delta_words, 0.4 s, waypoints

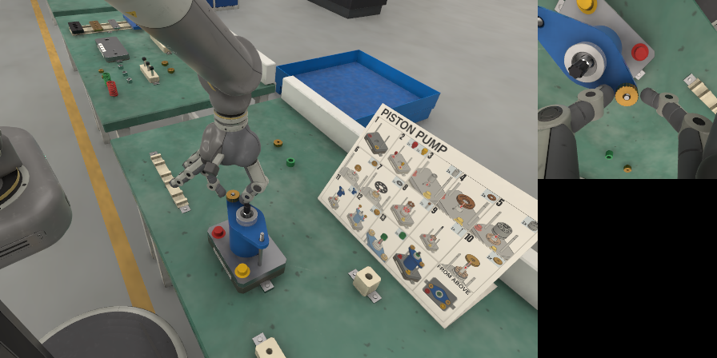R -45 514 522, 1 100 0, -94 1 34, 33, tips 0 -29 176, 30 122 159, 0 27 178, -30 125 156. Base. Camera 665, 4 67 74, 100 -6 0

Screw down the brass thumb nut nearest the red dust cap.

R right 0 tipaway 0 close 21t500509498i500501499m500490498r500496503 B500500500
